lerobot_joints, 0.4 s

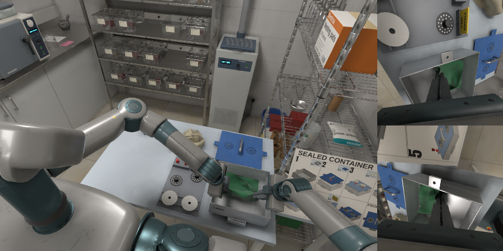R joints 58 89 -78 118 86 -46 -66, 487 -457 70, 34 30 -89, -93 -1 -36, 3. L joints 90 -20 -110 89 62 -62 28, 484 -321 69, 34 -29 -89, 93 1 35, 4. Torso joints 762. Base. Camera -52 -285 912, 71 19 -68, 27 -96 2
{"right_j1.pos": 57.7, "right_j2.pos": 89.1, "right_j3.pos": -78.4, "right_j4.pos": 118.5, "right_j5.pos": 85.6, "right_j6.pos": -45.7, "right_j7.pos": -66.2, "right_grip.pos": 2, "left_j1.pos": 90.5, "left_j2.pos": -19.7, "left_j3.pos": -110.2, "left_j4.pos": 89.4, "left_j5.pos": 62.4, "left_j6.pos": -62.5, "left_j7.pos": 28.1, "left_grip.pos": 3, "t1.pos": 762.4, "forward.pos": 0.0, "left.pos": 0.0, "turn_left.pos": 0.0}

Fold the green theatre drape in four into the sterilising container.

{"right_j1.pos": 55.5, "right_j2.pos": 88.9, "right_j3.pos": -80.4, "right_j4.pos": 118.1, "right_j5.pos": 85.7, "right_j6.pos": -45.6, "right_j7.pos": -66.4, "right_grip.pos": 3, "left_j1.pos": 84.6, "left_j2.pos": -19.4, "left_j3.pos": -108.8, "left_j4.pos": 88.7, "left_j5.pos": 61.5, "left_j6.pos": -64.2, "left_j7.pos": 26.6, "left_grip.pos": 3, "t1.pos": 763.8, "forward.pos": 0.0, "left.pos": -0.2, "turn_left.pos": 0.0}
